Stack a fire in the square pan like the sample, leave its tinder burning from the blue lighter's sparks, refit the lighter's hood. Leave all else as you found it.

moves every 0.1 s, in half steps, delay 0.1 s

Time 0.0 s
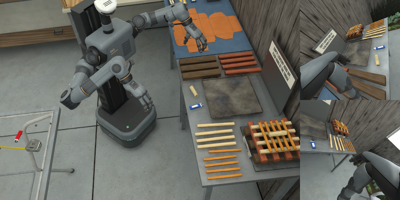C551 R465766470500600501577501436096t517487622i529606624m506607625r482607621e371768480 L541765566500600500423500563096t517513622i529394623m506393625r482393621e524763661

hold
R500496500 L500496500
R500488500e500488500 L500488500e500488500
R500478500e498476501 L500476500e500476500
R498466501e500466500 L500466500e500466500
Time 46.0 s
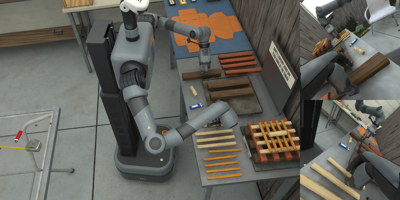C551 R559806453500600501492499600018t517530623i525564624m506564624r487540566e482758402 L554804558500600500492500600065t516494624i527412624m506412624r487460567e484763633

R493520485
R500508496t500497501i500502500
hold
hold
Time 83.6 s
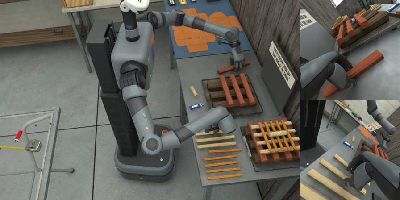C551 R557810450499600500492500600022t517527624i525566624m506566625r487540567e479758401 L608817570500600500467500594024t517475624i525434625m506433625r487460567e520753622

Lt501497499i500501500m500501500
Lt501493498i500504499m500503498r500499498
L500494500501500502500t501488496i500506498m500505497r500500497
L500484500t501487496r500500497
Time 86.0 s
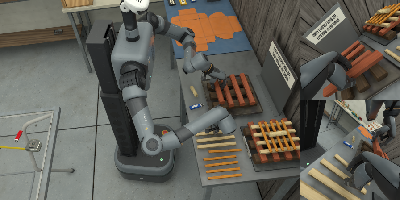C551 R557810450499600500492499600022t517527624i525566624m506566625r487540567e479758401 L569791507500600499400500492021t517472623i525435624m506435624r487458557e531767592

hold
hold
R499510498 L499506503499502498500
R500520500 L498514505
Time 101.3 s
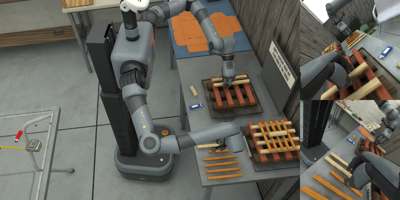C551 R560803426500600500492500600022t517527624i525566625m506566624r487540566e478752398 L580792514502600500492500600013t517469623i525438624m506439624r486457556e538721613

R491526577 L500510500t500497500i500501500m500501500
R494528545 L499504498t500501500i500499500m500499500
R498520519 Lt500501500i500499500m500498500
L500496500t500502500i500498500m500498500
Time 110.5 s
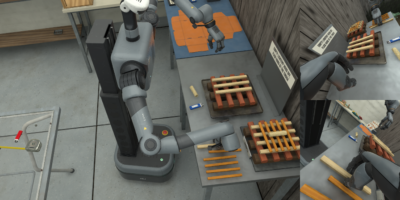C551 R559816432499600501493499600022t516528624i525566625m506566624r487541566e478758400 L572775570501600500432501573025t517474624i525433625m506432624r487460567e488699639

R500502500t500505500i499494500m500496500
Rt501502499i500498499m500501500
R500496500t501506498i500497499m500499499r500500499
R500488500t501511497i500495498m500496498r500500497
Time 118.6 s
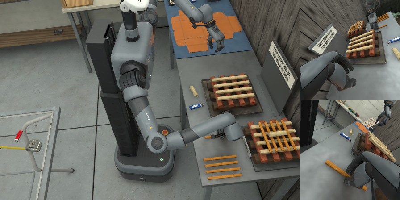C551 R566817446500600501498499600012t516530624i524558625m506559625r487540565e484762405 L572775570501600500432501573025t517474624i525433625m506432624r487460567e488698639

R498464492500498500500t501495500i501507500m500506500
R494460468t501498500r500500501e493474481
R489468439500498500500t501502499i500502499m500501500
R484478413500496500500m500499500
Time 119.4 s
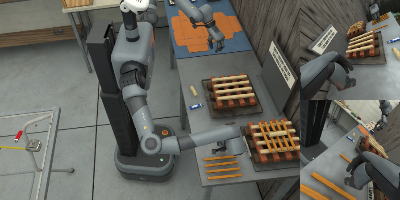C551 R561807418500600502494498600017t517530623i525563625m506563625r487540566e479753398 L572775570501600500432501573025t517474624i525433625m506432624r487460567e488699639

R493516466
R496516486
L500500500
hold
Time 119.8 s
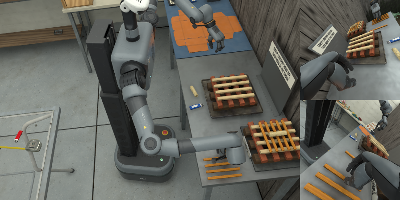C551 R560810413499600502493498600016t517530623i525563625m506563625r487540566e479753398 L573775570501600500432501573025t517474624i525433625m506432624r487460567e488699639

hold
R501510502497498499500t500499500i500501500m500501500
R501522502497496499500
R501526502m500501500
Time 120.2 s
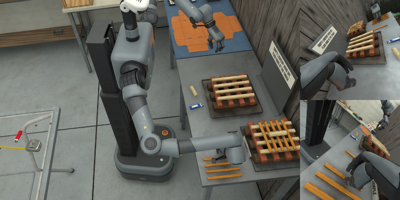C551 R560811414500600501492499600017t517530623i525564625m506563625r487540566e479753398 L572775570501600500432501573025t517474624i525433625m506432624r487460567e488699639

R501524502
R500520500
R500514500t500502500i500496500m500497500
R500508500t500505500i499494500m500495500
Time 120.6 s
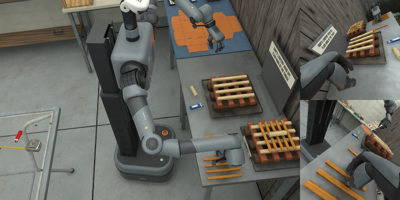C551 R560816414500600501491499600017t517530623i525563625m506563625r487540566e480755399 L572775570501600500432501573025t517474624i525433625m506432624r487460567e488699639

R500504500i499494500m500495500
Rt500504500i499494500m500495500
Rt500499500i500498499m500495500
Rt500503499i500497499m500499499
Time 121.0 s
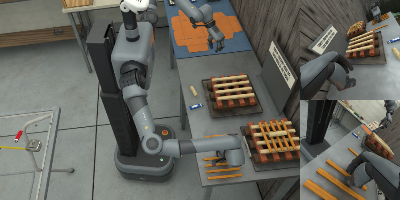C551 R560817414500600501491499600009t517533624i524558626m506558625r487540566e480756400 L572775570501600500432501573025t517474624i525433625m506432624r487460567e488699639

R499502503t501508497i500496498m500499498r500500498
R498502519i500497499r500500497
R496500539t501507498m500498499
R495500560i500497499m500497499r500500497
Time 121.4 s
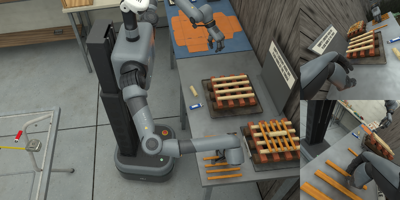C551 R560817418500600500491500600008t517533623i524557625m506558624r487540564e479756400 L572775570501600500432501573025t517474624i525433625m506432624r487460567e488699639

R494500569r500500497e489504501
R495500560i500496499
R496500544t500505499i500497499m500498499
R497500523t500502500i500499500m500499500r500500501
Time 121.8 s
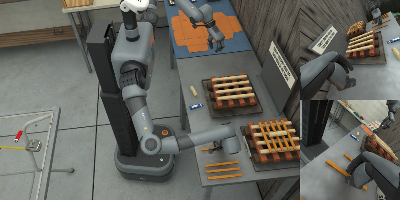C551 R559817430500600500491500600008t517533623i524557625m506558624r487540561e478757400 L572775570501600500432501573025t517474624i525433625m506432624r487460567e489698639

R499498507t500499500i500501500m500501500
Ri500502500m500502500
R499494498t500498500i500502500m500502500
R500474496t500498500i500503500m500503500
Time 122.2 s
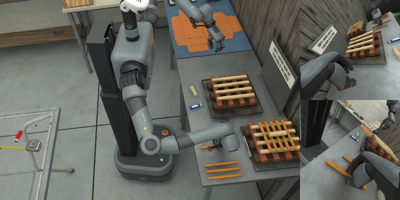C551 R558817431500600500491500600011t517532623i525559625m506560624r487540562e478757400 L572775570501600500432501573025t517474624i525433625m506432624r487460567e489698639

R501456488t500497500i501506500m500504500r500500501
R505458458t500498500m500504500r500500503
R507468424t501500500i500502500m500502500r500500504
R510478403t500501500
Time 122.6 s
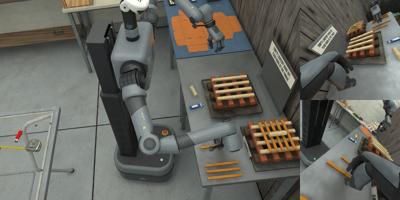C551 R559808422500600500491500600019t517529623i525565625m506564624r487540565e478753398 L572775570501600500432501573025t517474624i525433625m506432624r487460567e488698639

R510488398500498500500r500500502
R507504424
R504516456
R501514484
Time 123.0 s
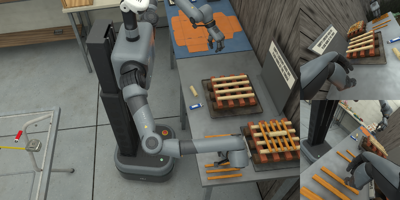C551 R561808406500600501490499600018t517530623i525564625m506564624r487540566e482752398 L573775570501600500432501573025t517474624i525433625m506432624r487460567e488698639

hold
Rt500499500
R500500500500500500500
hold
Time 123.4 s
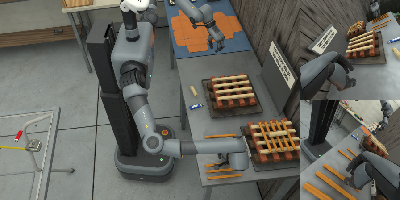C551 R561809406500600501490499600018t517530623i525564625m506564624r487540567e482752398 L572775570501600500432501573025t517474624i525433625m506432624r487460567e488698639

hold
R498512501
R498524501
R498532501
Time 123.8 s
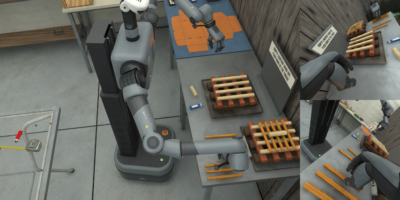C551 R561812406500600501490499600018t517529623i525564625m506564624r487540567e482753399 L572775570501600500432501573025t517474624i525433625m506432624r487460567e488698639

R500530500
R500522500
R500514500t500502500i500497500m500498500
R498508501t500505500i499495500m500496500
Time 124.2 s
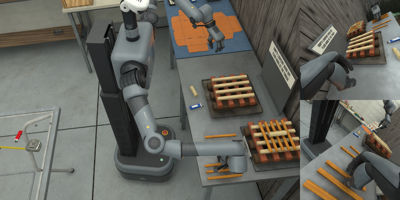C551 R561817406500600501490499600018t517529623i525563625m506564624r487540567e483755400 L573775570501600500432501573025t517474624i525433625m506432624r487460567e488698639

R498504501i499494500m500496500
R500502500t500504500i499494500m500495500
R499502498501500502500t500502500m500495500
Rt500499500i500499499m500495500
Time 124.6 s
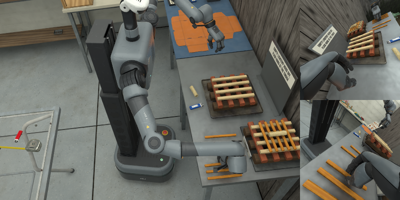C551 R561817406500600501490499600009t516532624i524558625m506558625r487540567e483755400 L572775570501600500432501573025t517474624i525433625m506432624r487460567e488698639

R501502502t501504499i500497499m500500499
R497502523t501508498i500495499m500499499r500500498
R497502546t501509498r500500497
R494502553t501508498m500498499e480502496
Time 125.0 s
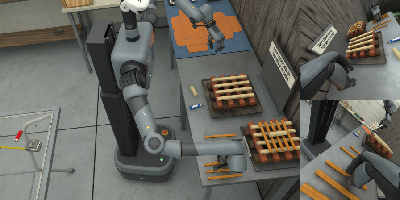C551 R560817410499600501491499600008t516533624i524557625m506558625r487540565e482755400 L572775570501600500432501573025t517474624i525433625m506432624r487460567e489698639

R495502551t501506499i500497499
R496502530t500502500i500499500m500499500r500500501
R501500511t500499500i500501500m500501500
R500498500t500499500i500502500m500502500
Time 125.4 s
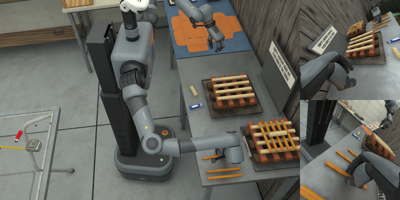C551 R560817417499600501490499600009t516532624i524557626m506558625r487540564e480756400 L572775570501600500432501573025t517474624i525433625m506432624r487460567e489698639

R500494500t500498500i500502500m500503500r500500501
R499478498t500498500i500503500m500503500
R501464493t501496500i501506500m500505500
R504460470499502498500t501498499i501507499r500500501
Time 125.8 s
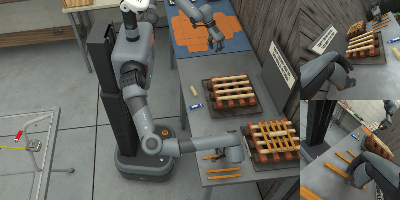C551 R560813416499600501490499600016t516529624i525561625m506563624r487540565e480754399 L573775570501600500432501573025t517474624i525433625m506432624r487460567e488698639

R505464445t501501499i500503499m500501500
R506474422500502500500t500501500i500501500
R508486417501504502500
R507504439
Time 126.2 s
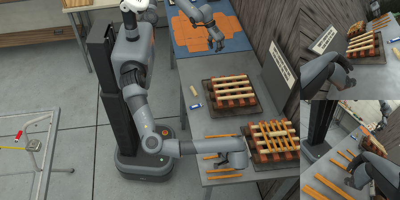C551 R561807402500600501493499600019t517529624i525564625m506564624r487540566e483750398 L572775570501600500432501573025t517474624i525433625m506432624r487460567e488698639

R503516468
R500514487
hold
hold
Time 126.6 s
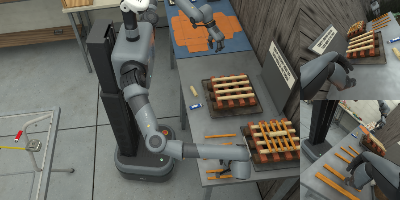C551 R562809397499600501493499600019t517529624i525564625m506564624r487540566e485751399 L572775570501600500432501573025t517474624i525433625m506432624r487460567e488698639

hold
R500512500499502498500
R499526503
R499532503
R500530500
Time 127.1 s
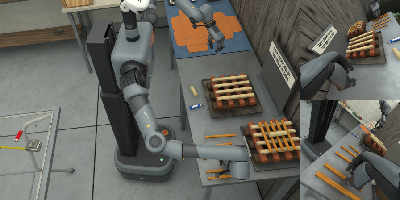C551 R561813397500600501494499600019t517529624i525564625m506564624r487540566e485752400 L572775570501600500432501573025t517474624i525433625m506432624r487460567e488698639

R500520500
R500514500t500504500i500496500m500497500
R498508501t500506500i499493500m500495500
R500504500t500506500m500495500
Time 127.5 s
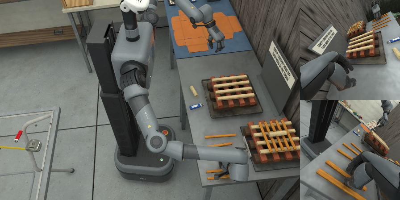C551 R562817397500600501494499600015t517531624i525562625m506562625r487540566e486754400 L572775570501600500432501573025t517474624i525433625m506432624r487460567e488698639

Rt500506500i499493499m500495500
R500504500t500502499i500497499m500499500
Rt501505498i500496499m500499499
R499504503t501508497i500496498m500498498r500500497
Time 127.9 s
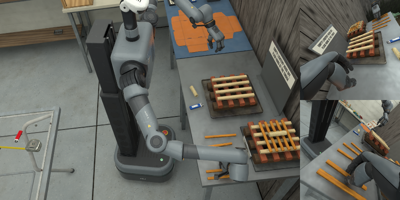C551 R562817397500600501494499600009t517533624i524558625m506559625r487540566e486754400 L572775570501600500432501573025t517474624i525433625m506432624r487460567e488698639

R499504512
R499504522i500496499m500497499r500500497
R497502528r500500497
R498502525t501506498i500497499m500498499r500500498
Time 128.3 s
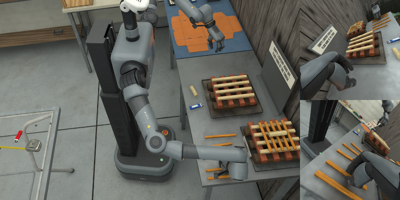C551 R561817400500600501494499600008t516533624i524557625m506559624r487540563e484754400 L572775570501600500432501573025t517474624i525433625m506432624r487460567e488698639

R498502514t500502500i500499500m500499500r500500501
R501500506t500499500i500501500m500501500
Rt500499500i500502500m500502500
R500496500t500498500i500503500m500503500
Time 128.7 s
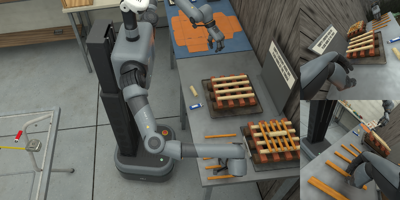C551 R561817403500600501494499600010t516532624i524558625m506559624r487540563e483755400 L572775570501600500432501573025t517474624i525433625m506432624r487460567e488698639

R500484500t500498500i500503500m500503500
R500468500t500497500i501505500m500504500
R500452500i500505500r500500502e491476486
R500444500r500500503
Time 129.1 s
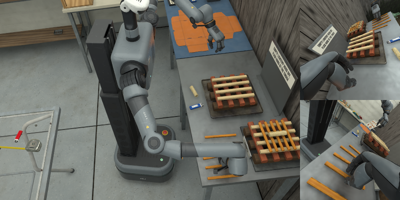C551 R561812403500600501494499600017t516529624i525563625m506563624r487540563e482752398 L573775570501600500432501573025t517474624i525433625m506432624r487460567e488699639

R500452500m500501500
R500466500t501500500
R500482500
hold
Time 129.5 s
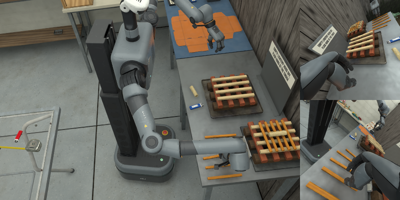C551 R561804403500600501494499600020t516529624i525565625m506565624r487540566e481749397 L572775570501600500432501573025t517474624i525433625m506432624r487460567e488699639

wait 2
Rt500499500i500502500
Rt499490502i501512502m500494496
Rt499476502i502526502m500482478
Rt500468500i503533499m500480462
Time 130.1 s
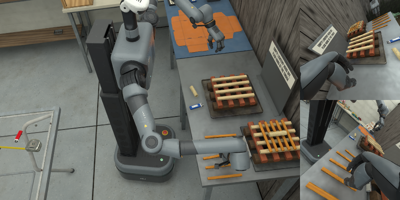C551 R561803403500600501494499600023t517526624i526569626m506563623r487540566e481749397 L572775570501600500432501573025t517474624i525433625m506432624r487460567e488699639

Rt501469496i503527496m500489464
Rm500498476
Rm500499488
Rm500499494
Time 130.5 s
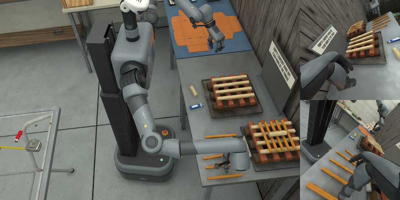C551 R561803403500600501494499600069t517489623i529605624m506544579r487540566e481749397 L572775570501600500432501573025t517474624i525433625m506432624r487460567e488699639

hold
hold
hold
hold
R500512500500516500500t500509502i499492502
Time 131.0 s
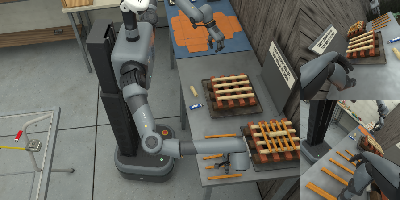C551 R561803403500600501494499600071t517488622i529606623m506543575r487540566e481749397 L572775570501600500432501573025t517474624i525433625m506432624r487460567e488699639

R502524499502532499500t500515502i499486502
R503532497502542499500t500516497i499484498
R503536497499544498500t500513493i499488495
R502536499499532498500t500512486i499490488
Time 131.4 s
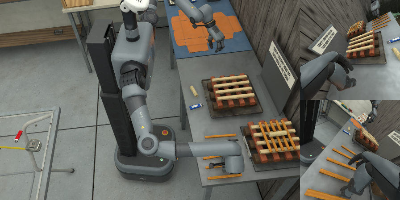C551 R562809403500600501522499598043t517506620i527587622m506543575r487540566e475751396 L572775570501600500432501573025t517474624i525433625m506432624r487460567e488699639

R503532501500518500500t500512487i499489486
R503520501500508500500t500511491i499490490
R500508500t500510497i499490496
Rt500510499i499490499
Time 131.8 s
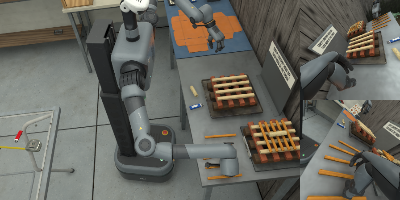C551 R562814403500600501530499595024t517518608i527575609m506543575r487540566e473753397 L573775570501600500432501573025t517474624i525433625m506432624r487460567e488699639

Rt500501500i500499500
Rt500501499i500498499m500500497r500500498
Rt500499500i500496500m500500499r500500501
Rt500502500r500500501
